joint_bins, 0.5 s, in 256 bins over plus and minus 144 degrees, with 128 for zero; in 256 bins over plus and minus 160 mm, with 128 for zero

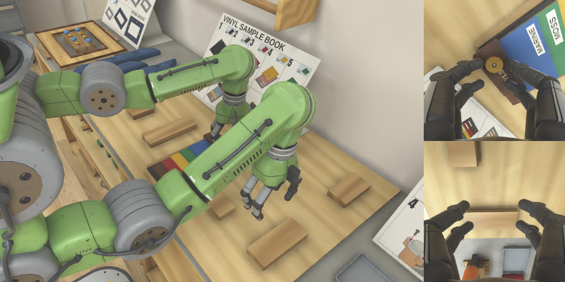R joints 4 -15 80 53 105 165 99, 493 -231 884, 0 0 -100, 100 2 0, 71, tips 18 -43 147, 18 43 147, -18 43 146, -18 -43 146. L joints -22 18 60 24 46 -127 32, 574 2 838, 0 0 -100, -82 58 0, 32, tips 19 24 146, 18 -24 146, -18 -24 146, -18 23 147. Torso joints 636. Base. Camera 120 -510 1447, 45 60 -66, 81 -59 2

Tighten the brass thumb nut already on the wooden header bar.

128 128 129 127 128 128 128 143 128 128 128 128 128 128 128 128 128 128 128 128 127 123 138 121 126 131 183 66 128 128 128 128 128 128 128 128 128 128 128 128 125 128 128 128
